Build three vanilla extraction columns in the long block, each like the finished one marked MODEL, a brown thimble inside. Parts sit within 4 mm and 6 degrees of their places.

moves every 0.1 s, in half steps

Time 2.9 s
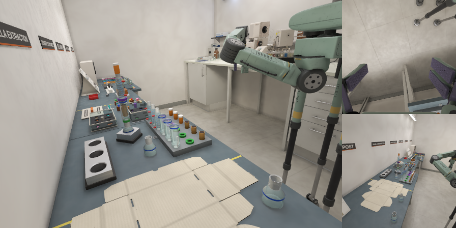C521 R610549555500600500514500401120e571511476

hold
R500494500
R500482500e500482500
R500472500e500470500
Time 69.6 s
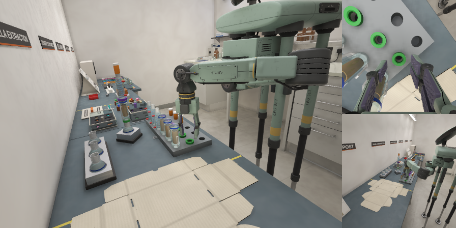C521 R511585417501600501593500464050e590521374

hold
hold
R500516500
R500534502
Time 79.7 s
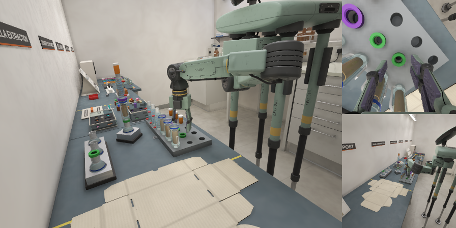C521 R504585433500600500593500464050e572515374

R498534500
R498538500
R500528500
R500514500
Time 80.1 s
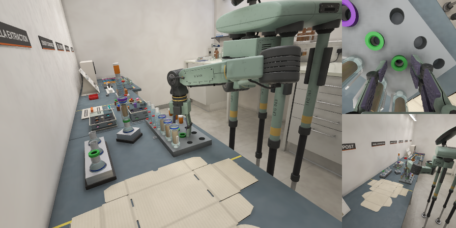C521 R504592433500600500593500464050e571518373

hold
R500500500
R500500500500500500481
hold
hold
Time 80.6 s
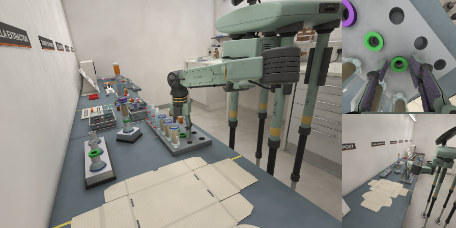C521 R504592433500600500593500464047e571518373

hold
hold
hold
hold
R500500500500500500496
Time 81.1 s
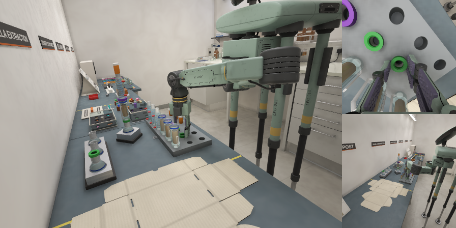C521 R504592433500600500593500464034e571518373

hold
hold
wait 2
R500480500
R500456500
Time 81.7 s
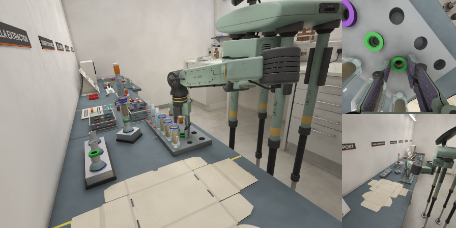C521 R504592433500600500593500464034e571518373

R500430500
R500412500
R496406498
R492406496
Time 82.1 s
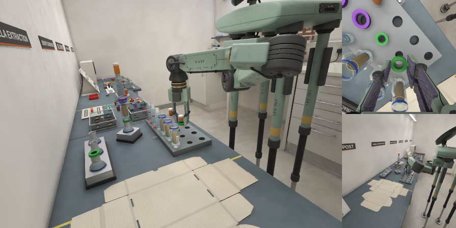C521 R504575433500600500593500464034e574512375

R474418490e478494502
R454436484e456508498
R428462474
R410484468
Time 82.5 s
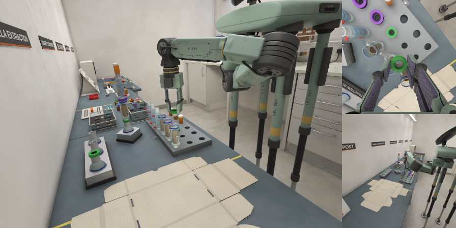C521 R495561430500600501593500464034e567511376

R398498464
R396504462
R394506460
R394506462
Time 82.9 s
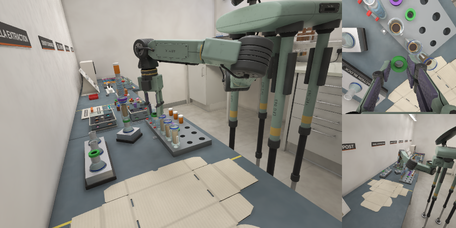C521 R474561422501600501593499464034e552512378

R394506462
R392508462
R394508462
R398508462
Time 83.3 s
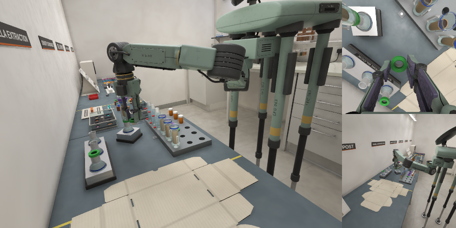C521 R452562414501600501593499464034e536514383

R398508462e426500540
R394508462e422500548
R392506462
R396510462
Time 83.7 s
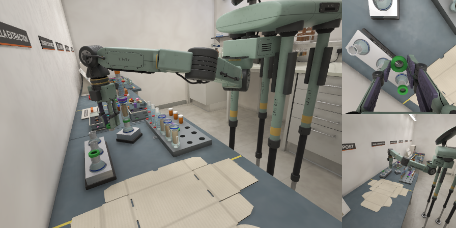C521 R431563407501600501593499464034e519515393

R412514466
R428518474
R454526484
R478534492
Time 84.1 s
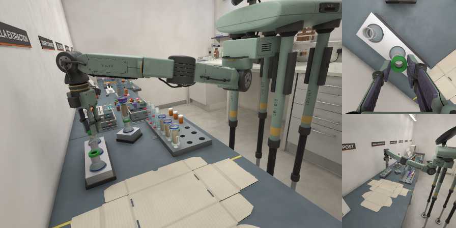C521 R417565402501600501593500464034e505520404

R492526496
R498512498
hold
hold
R500502500
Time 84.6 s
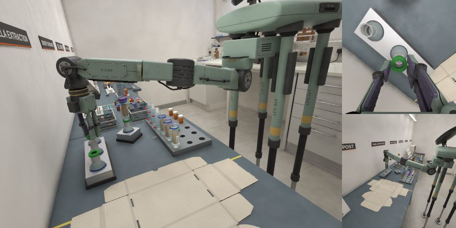C521 R416570401500600500593500464034e505521404

R500506500
R500510500
R500510500
R500510500
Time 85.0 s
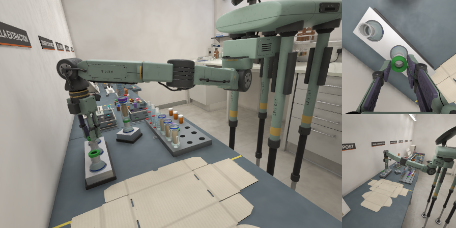C521 R416571401500600500593500464034e505522403

R500510500
R500510500
R500510500
R500510500
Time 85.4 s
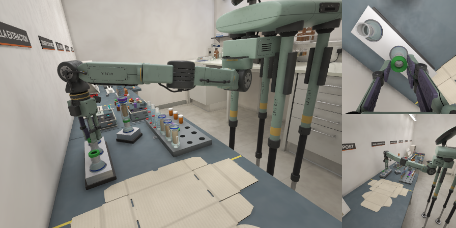C521 R416573401500600500593500464034e505523403

R500510500
R500508500
hold
hold
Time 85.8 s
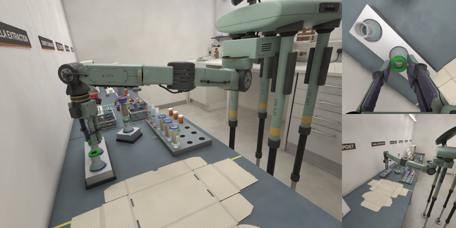C521 R416575401500600500593500464034e506524402

hold
R500500500500500500513
hold
hold
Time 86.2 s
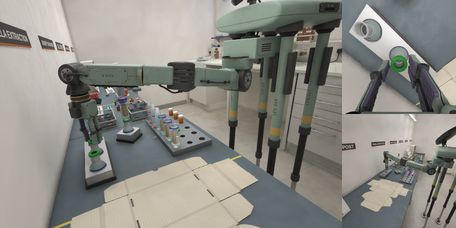C521 R416575401500600500593500464045e506524402

hold
hold
hold
R502488500
R504468500
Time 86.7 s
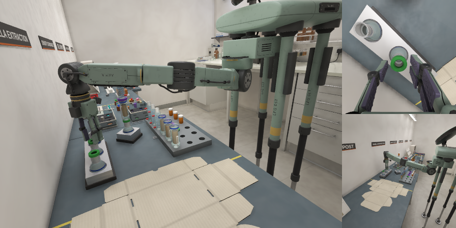C521 R416573401500600500593500464047e506523402

R518456504500500500503
R538458510
R564470514
R590482522
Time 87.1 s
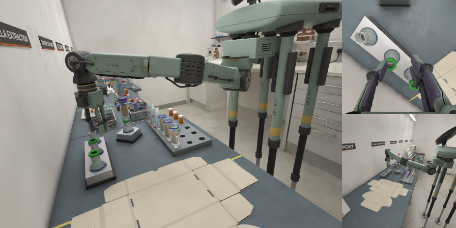C521 R425566403500600500593500464050e512518397

R608492530
R612496536
R610496542
R606496544
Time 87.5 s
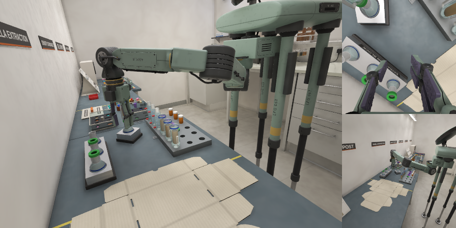C521 R448565411499600499593501464050e532514385

R604496550
R602496556
R600496562e564478486
R598496566
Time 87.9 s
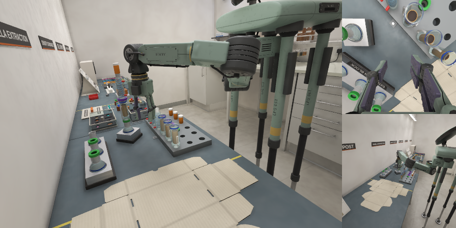C521 R469564423499600499593500464050e547511380

R594496570
R590498574e528518486
R588500578e514522488
R580502580
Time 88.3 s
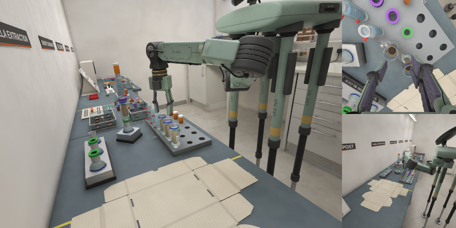C521 R487564438499600500593500464050e554511378

R572512574
R552528556
R532554536
R516582520
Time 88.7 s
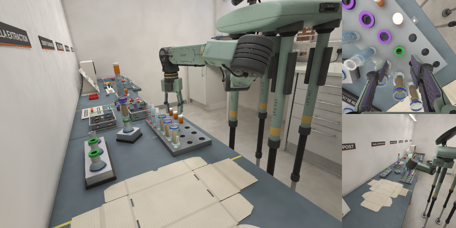C521 R497572448500600500593500464050e554511378

R506590508
R502574502
R500546500
hold
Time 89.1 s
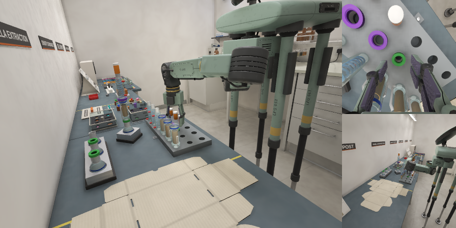C521 R497585449500600500593500464050e551517376

R500504500
hold
hold
R498518500
R498534500
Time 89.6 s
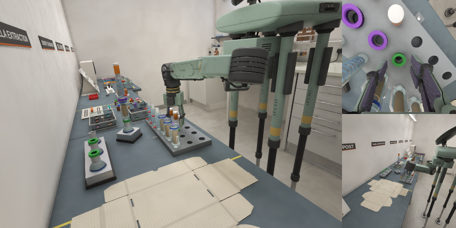C521 R497586449500600500593500464050e551517376

R498536500
R500528500
R502516500
hold
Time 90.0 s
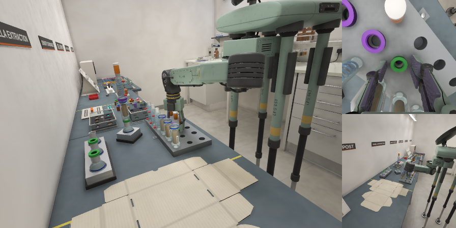C521 R497592449500600500593500464050e549520376

hold
R500500500500500500481
hold
hold
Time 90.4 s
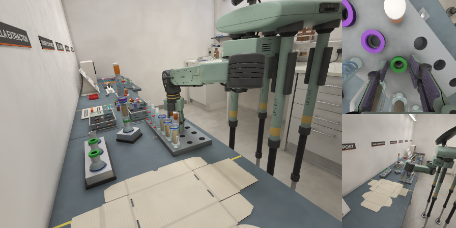C521 R497593449500600500593500464043e550520376

hold
hold
hold
hold
R500500500500500500496
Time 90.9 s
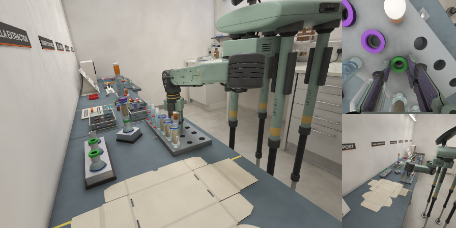C521 R497593449500600500593500464034e550520376

hold
hold
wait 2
R498476500
R498450500
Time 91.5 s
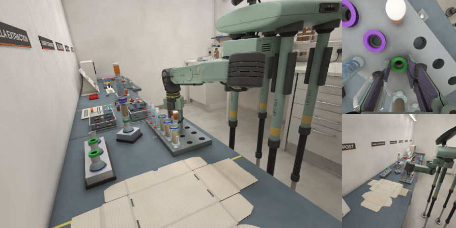C521 R497589449500600500593500464034e550519376

R500424500
R500408498
R494400492500498500500
R484402484500494500500
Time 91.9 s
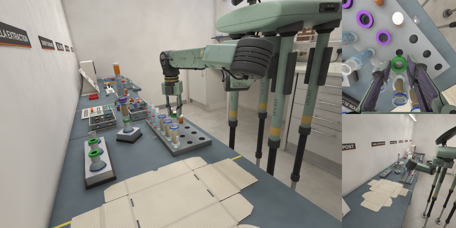C521 R497573448500600500593500464034e553512377

R464420464500490500500
R444432442500484500500
R430452430500480498500
R420464428498476500500
